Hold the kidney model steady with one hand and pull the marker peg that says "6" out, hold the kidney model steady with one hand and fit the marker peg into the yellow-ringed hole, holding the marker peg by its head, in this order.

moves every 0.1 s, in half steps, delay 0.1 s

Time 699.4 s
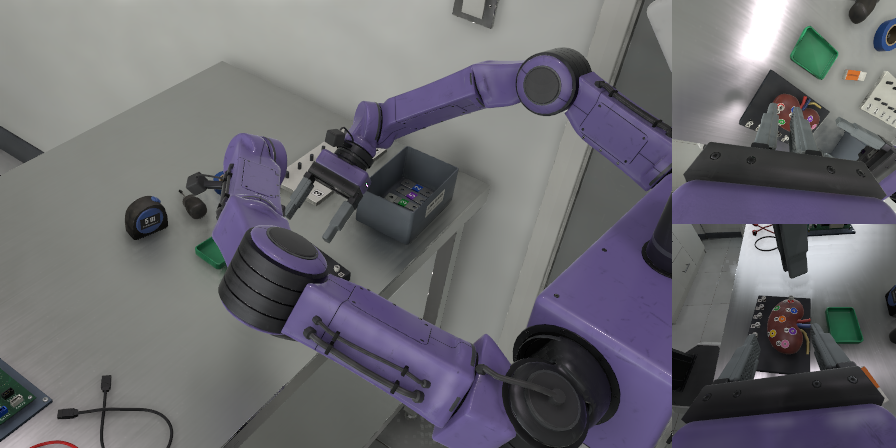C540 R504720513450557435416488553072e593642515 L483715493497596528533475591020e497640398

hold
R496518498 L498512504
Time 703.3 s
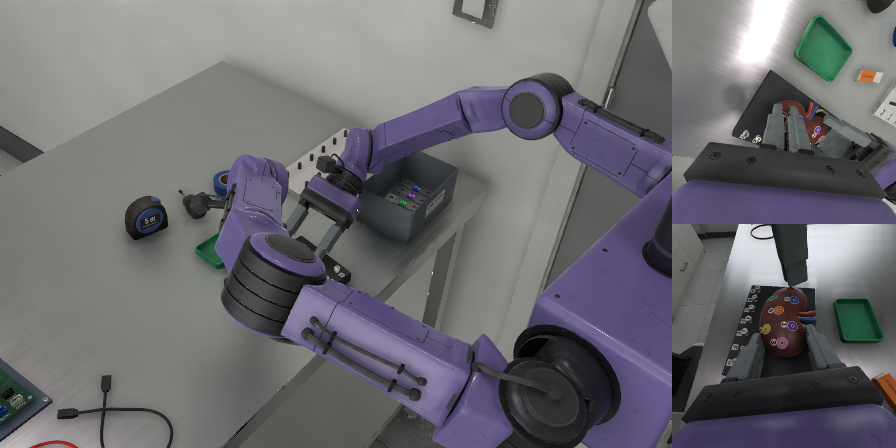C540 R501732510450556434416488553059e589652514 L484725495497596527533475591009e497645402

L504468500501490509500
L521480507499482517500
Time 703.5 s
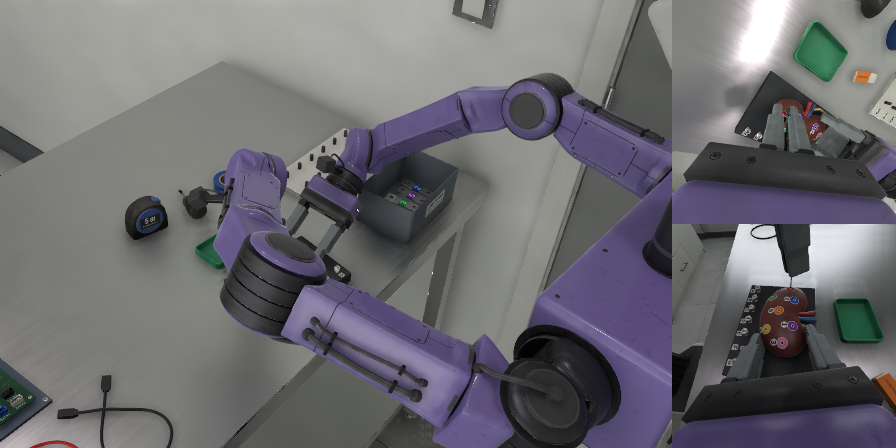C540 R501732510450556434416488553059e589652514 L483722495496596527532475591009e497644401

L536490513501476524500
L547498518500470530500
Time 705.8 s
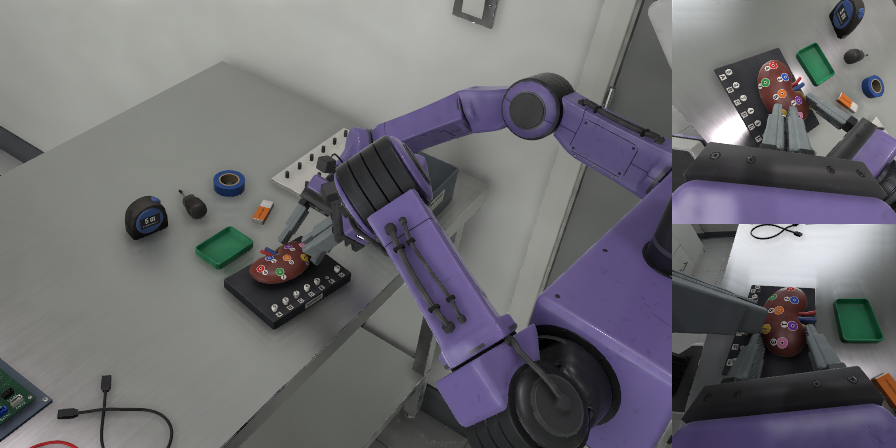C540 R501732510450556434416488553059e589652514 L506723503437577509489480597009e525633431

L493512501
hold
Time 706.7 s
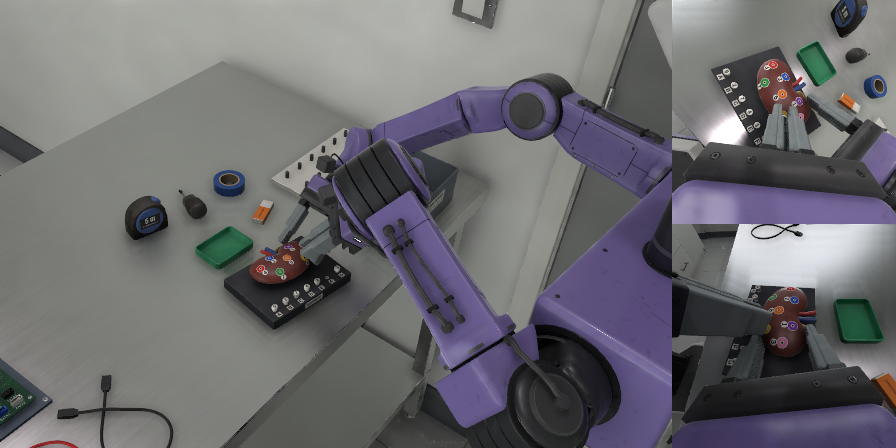C540 R501732510451556434416488553059e589652514 L505724503437577509489480597009e525634432

L489522504
L489522504
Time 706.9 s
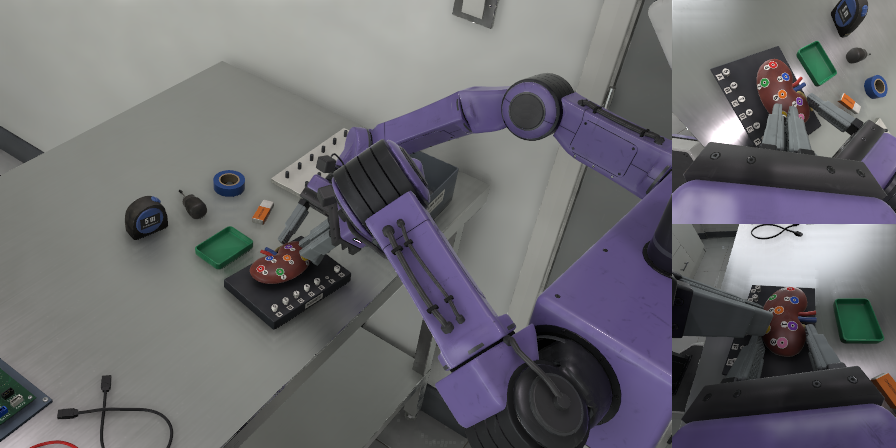C540 R501732510451557434416488553059e589652514 L504725503437577508489480597009e525635432

L492520503
hold
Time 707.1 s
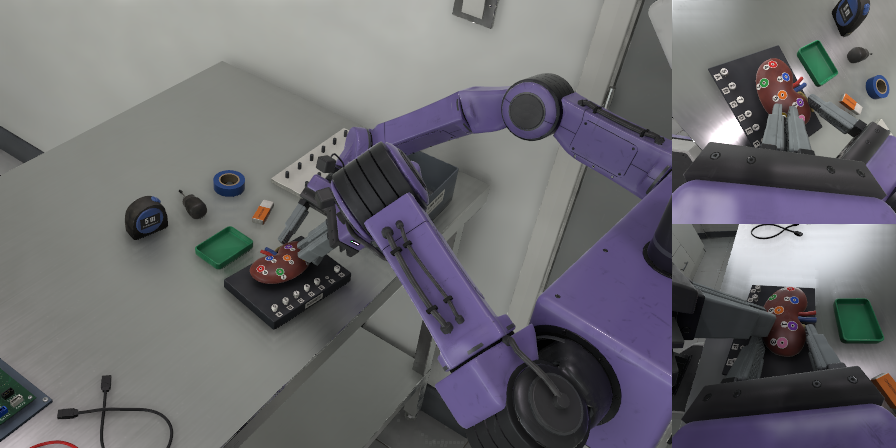C540 R501732510451557434416488553059e589652514 L504727504437577509489480597009e525636432

L495512502500500500500
L495512502500500500500
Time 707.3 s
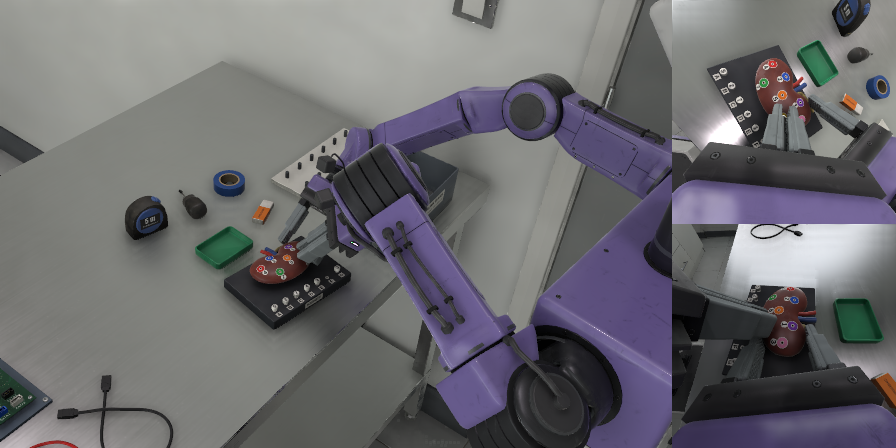C540 R501731510450557434416488553059e589653514 L504727504436576509489480597008e525636432

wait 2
L495514502
L493516501
hold
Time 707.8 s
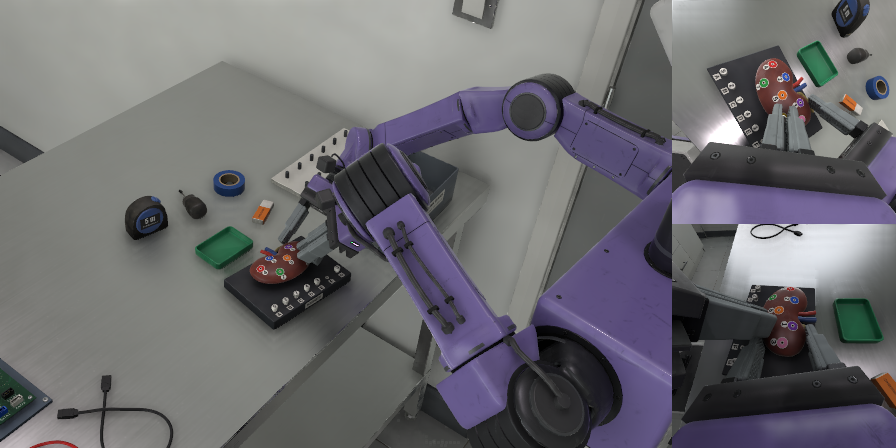C540 R501731510450557434416488553059e589653514 L504727504436576509489480597008e525636432

hold
L497508501
L500502500
L500500500
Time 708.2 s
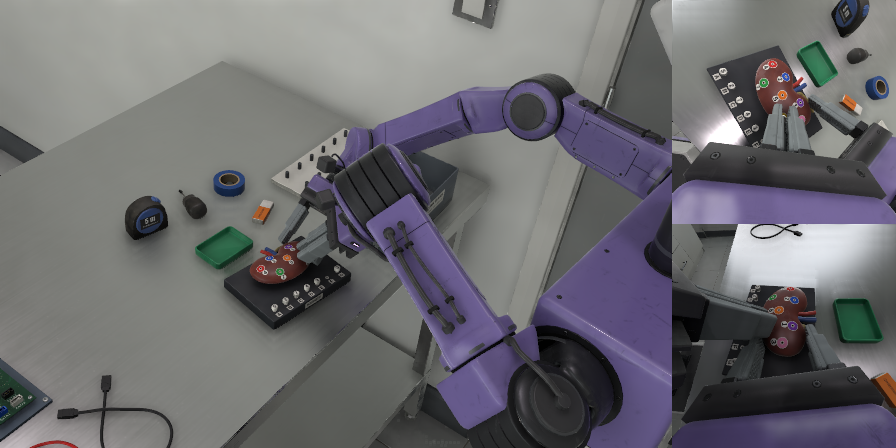C540 R501731510450557434416488553059e589653514 L504727504436576509489480597008e525636432

hold
hold
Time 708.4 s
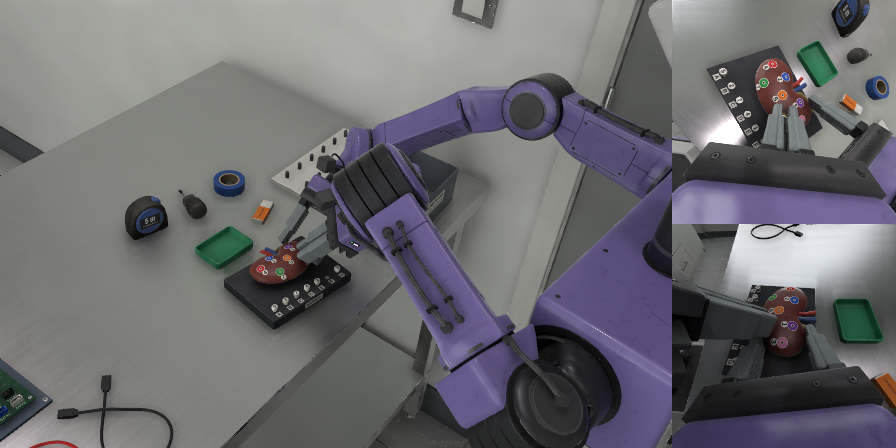C540 R501731510450556434416488553059e589652514 L504727504436576509489480597008e525636432

hold
L500500500500500500512
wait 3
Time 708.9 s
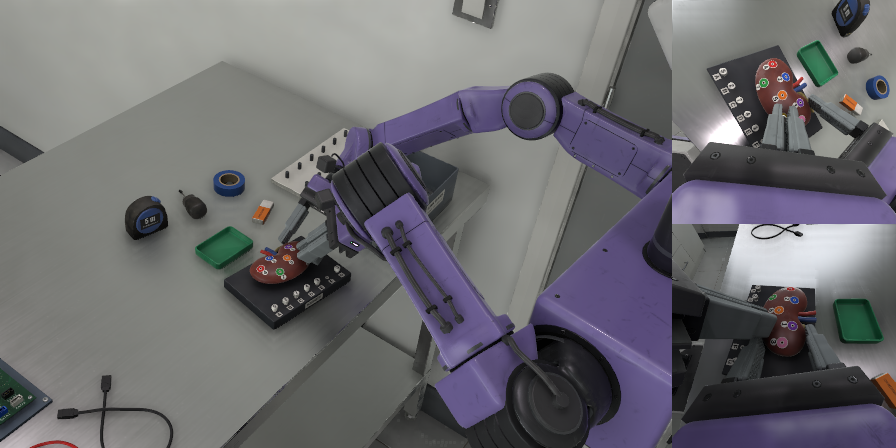C540 R501731510451556434416488553058e589652514 L504727504436576509489480597008e525636432

hold
hold
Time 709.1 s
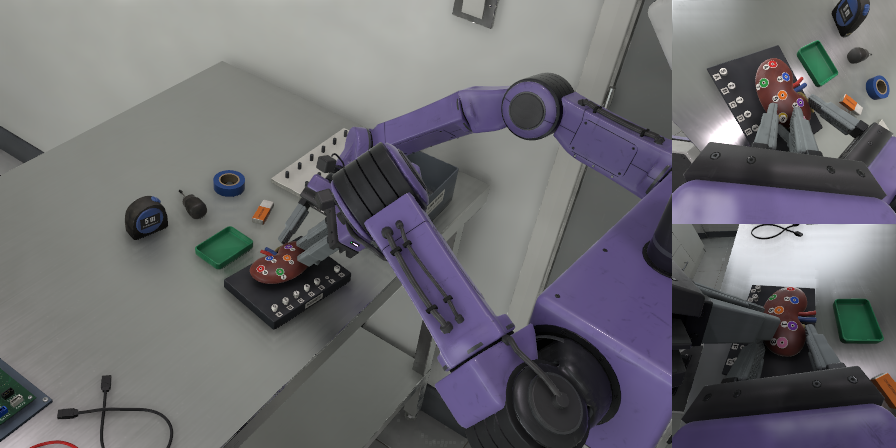C540 R501731510451556434416488553058e589652514 L504727504436576509489480597020e525636432

L503494499
L508482497
L512462488
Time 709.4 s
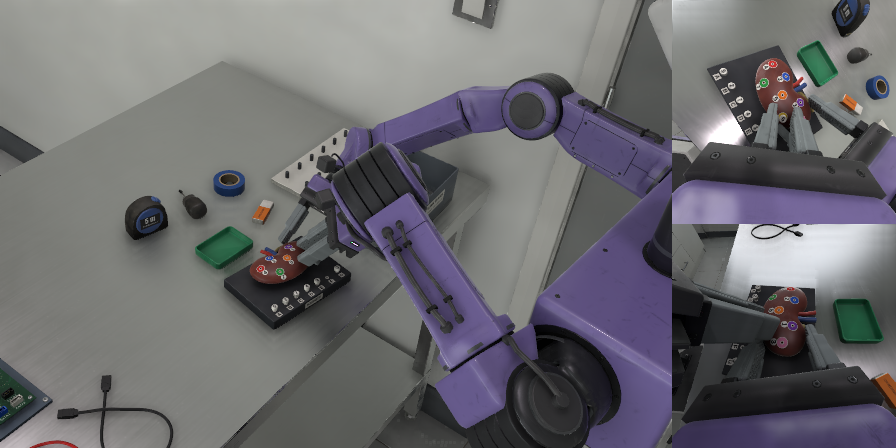C540 R501731510451556434416488553058e589652514 L504727504436576509489480597020e525636432

L515436476
L513418464
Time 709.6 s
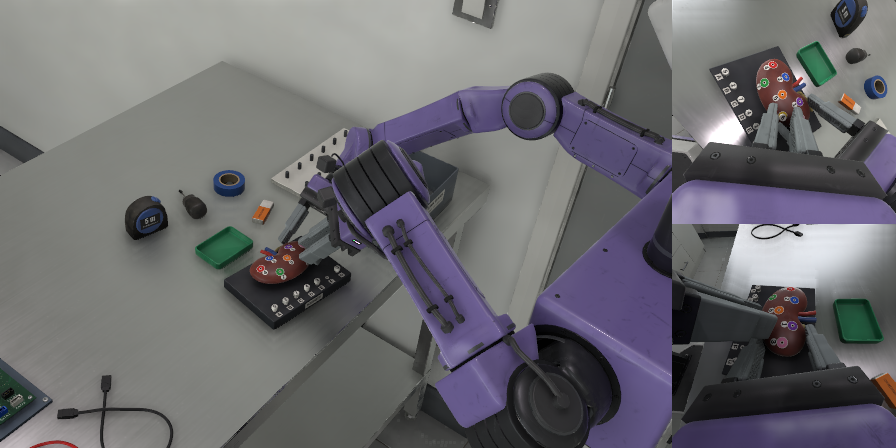C540 R501731510451556434416488553058e589652514 L505725503436576509489480597020e525634432

L512408457
L512414457
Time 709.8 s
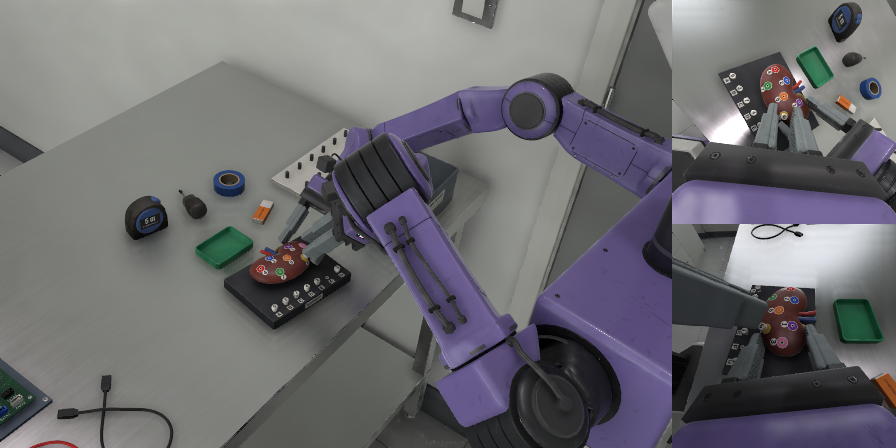C540 R501731510451556434416488553058e589652514 L506719501436576509489480597020e525629429

L509428465e505442459
L507450475
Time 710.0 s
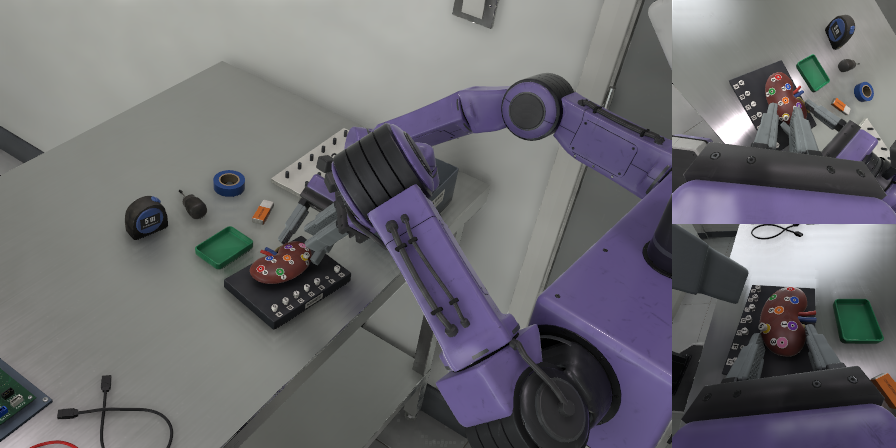C540 R501731510451556434416488552058e589652514 L507712498436576509490479597020e524624425

L502472486
hold
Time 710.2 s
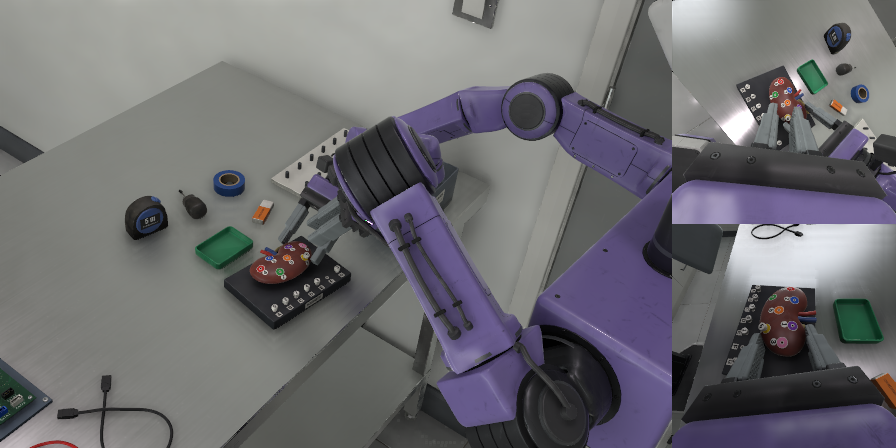C540 R501731510451557434416488552058e589652514 L508707495436576509490479597020e524620422

hold
hold
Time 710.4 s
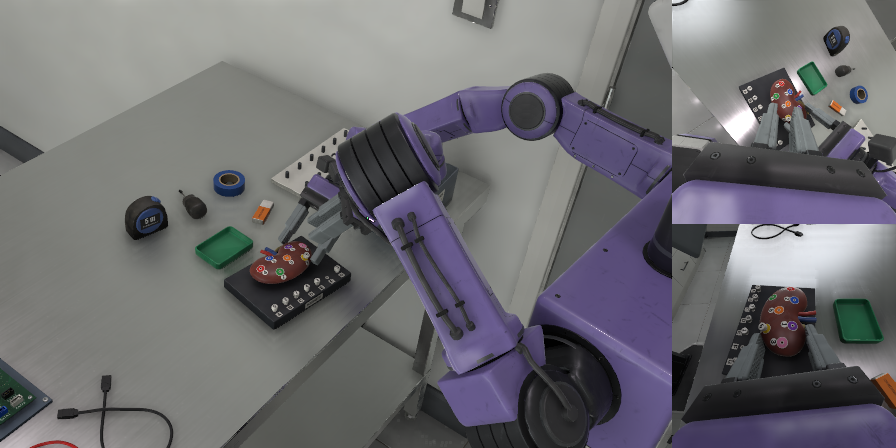C540 R501731510451556434416488552058e589652514 L508706494436576509490480597020e525619421

hold
R498506499500502500514
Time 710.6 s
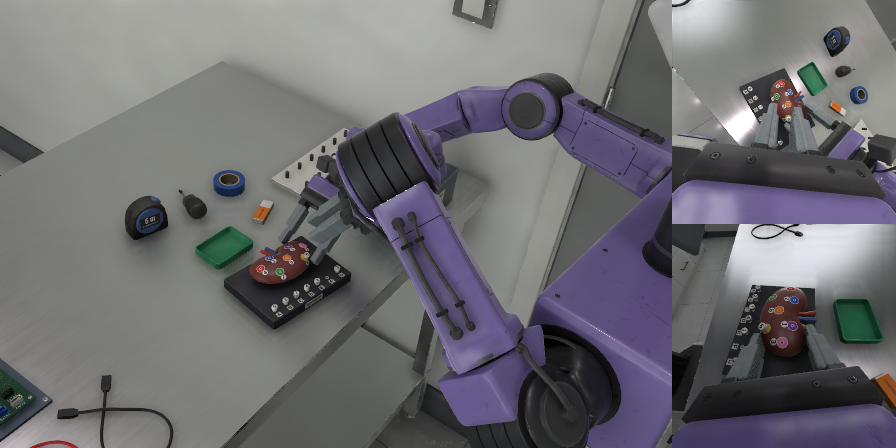C540 R501731510451556434416488552058e589652514 L508706494436576509489480597020e525619421

hold
R498502499
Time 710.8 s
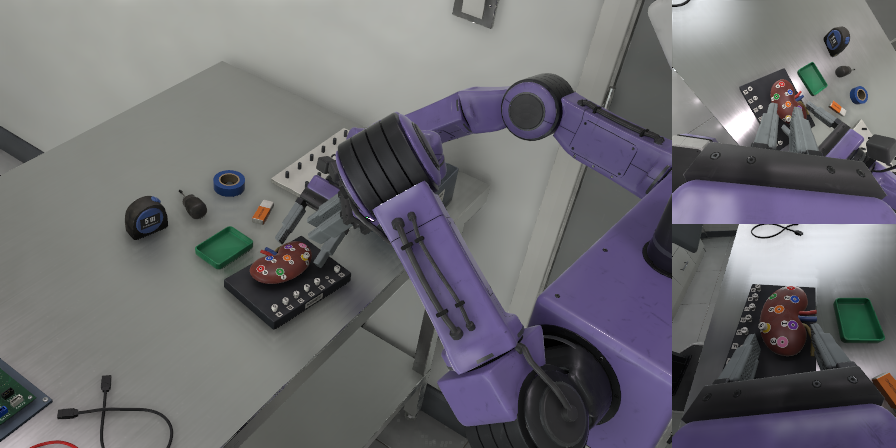C540 R501732510451557434416488553072e589653514 L508706494436576509489480597020e525619421

hold
R503490503
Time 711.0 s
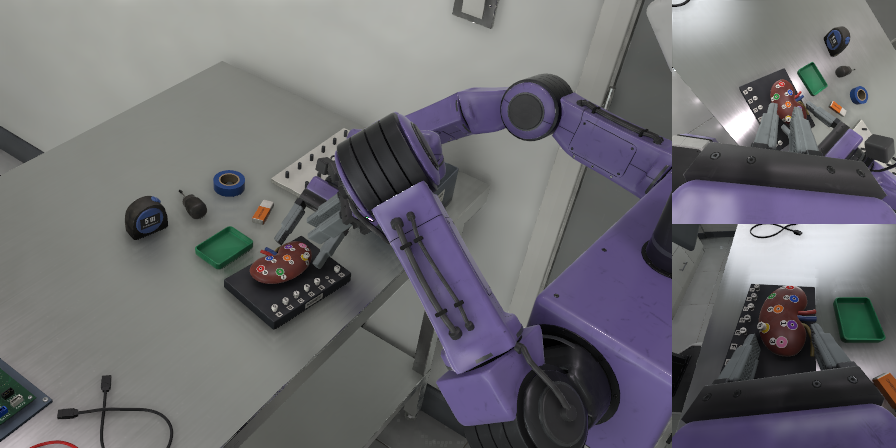C540 R501732510450556434416488553072e589653514 L507706494436576509489480597020e525619421

R507476509
R516452520
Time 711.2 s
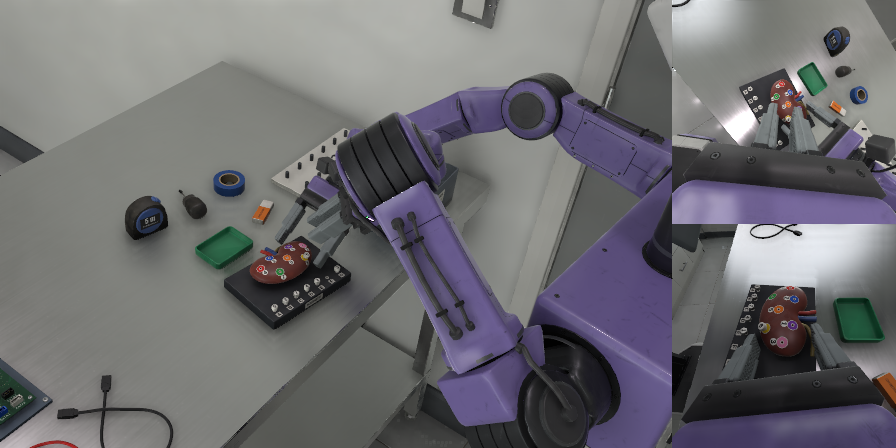C540 R501732510450556434416488553072e589652514 L508706494436576509489480597020e525619421

R524428530
R529408539
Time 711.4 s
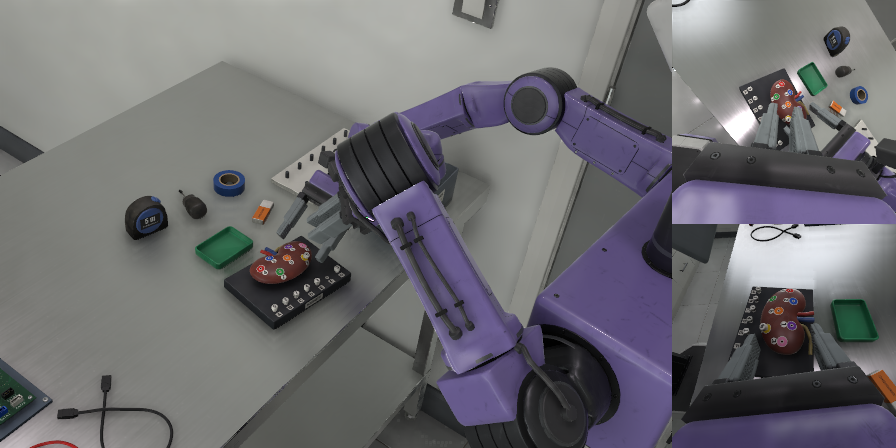C540 R503727512450556434416488553072e591648515 L507706494436576509489480597020e525619421

R532398542e525424498
R529404539e519432491
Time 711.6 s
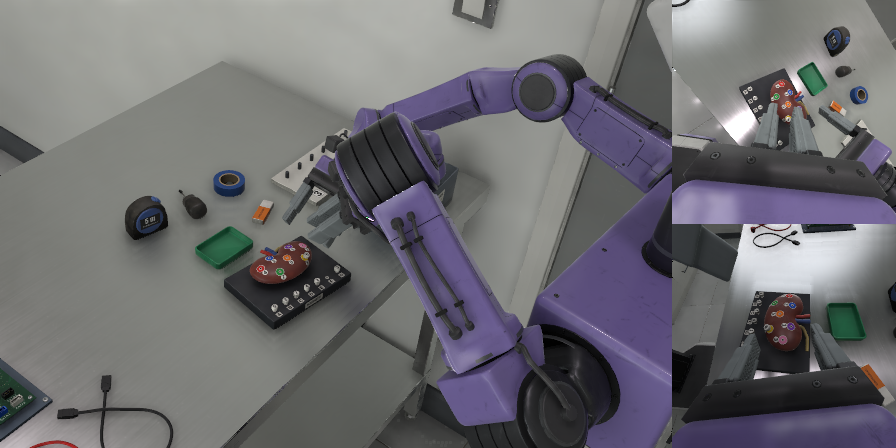C540 R505721514450557435416488553072e592645515 L507706494436576509489480597020e525619421

R523420532
R517444522
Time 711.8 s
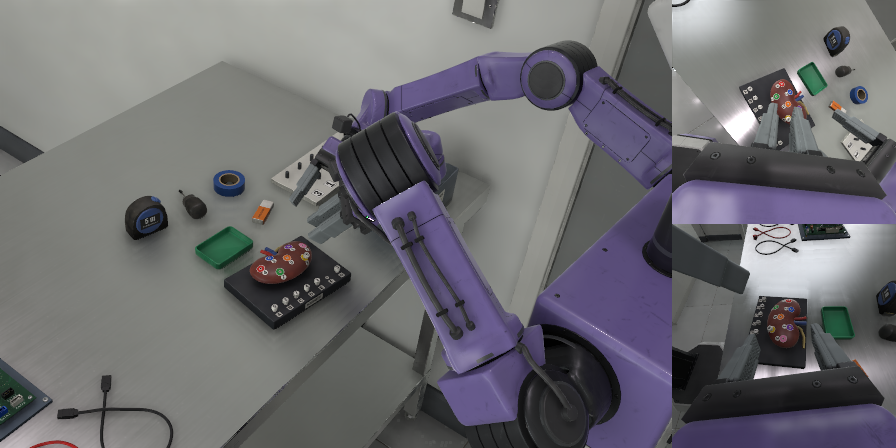C540 R507714517450557435416487553072e594639515 L508706494436576509489480597020e525619421

R510468513
hold
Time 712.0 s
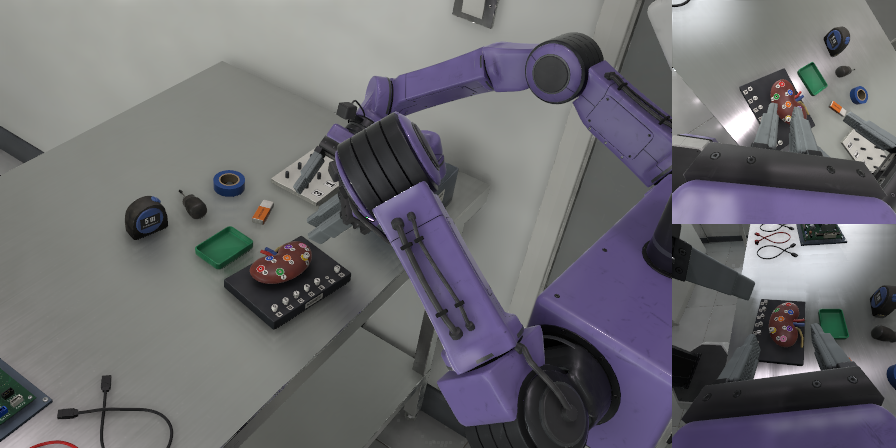C540 R508710519450557435416488553072e595636514 L508706494436576509489480597020e525619421

hold
hold
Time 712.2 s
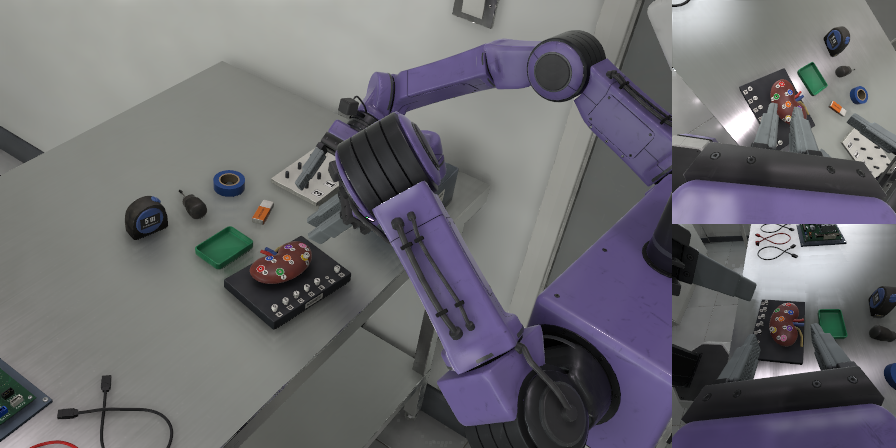C540 R509709519450557434416488553072e595635514 L508706494436576509489480597020e525619421

hold
hold
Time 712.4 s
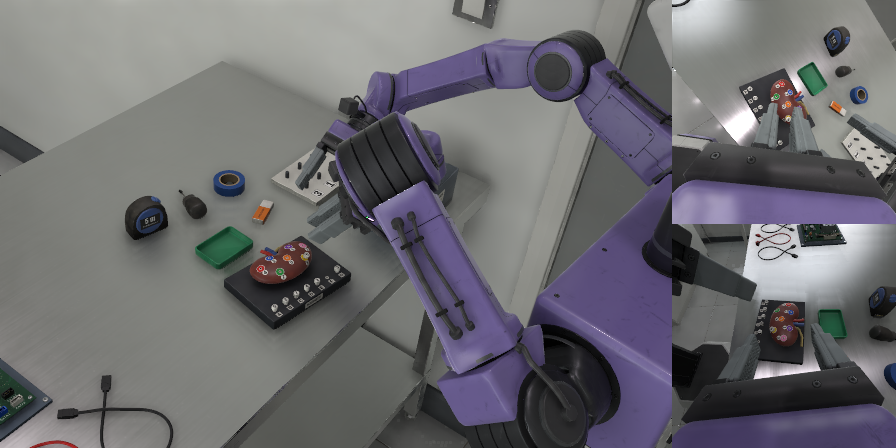C540 R509709519450557434416488553072e595635514 L508706494436576509489480597020e525619421

hold
hold
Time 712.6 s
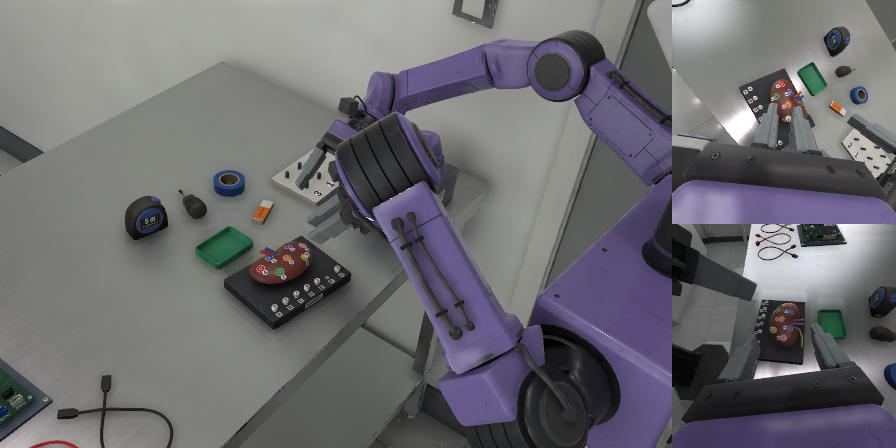C540 R509709519450556434416488553072e595635514 L507706494436576509489480597020e525619421

hold
hold
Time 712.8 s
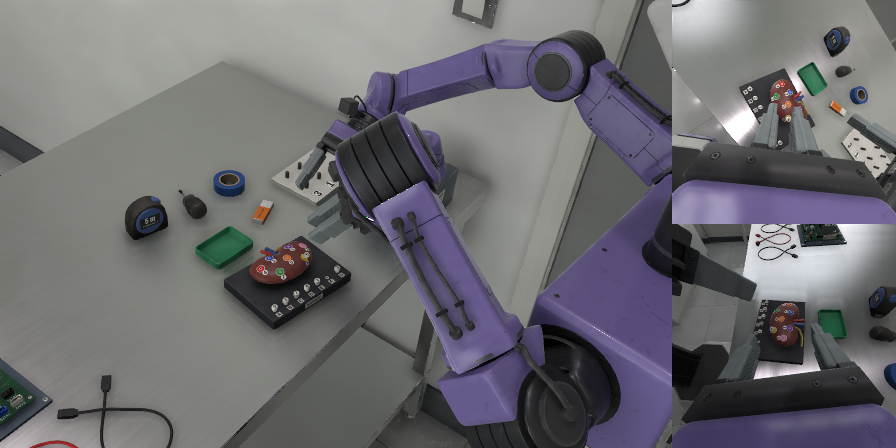C540 R509709519450556434416488553072e595635514 L508706494436576509489480597020e525619421

hold
hold
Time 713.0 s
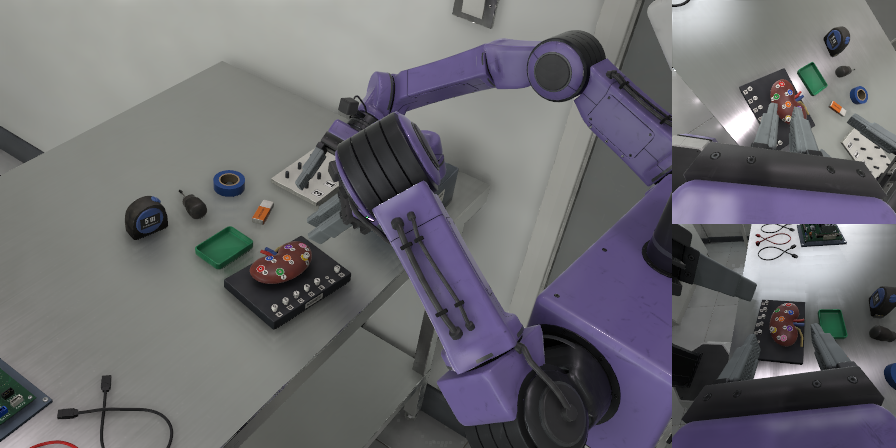C540 R509709519450556434416488553072e595635514 L507706494436576509489480597020e525619421

done
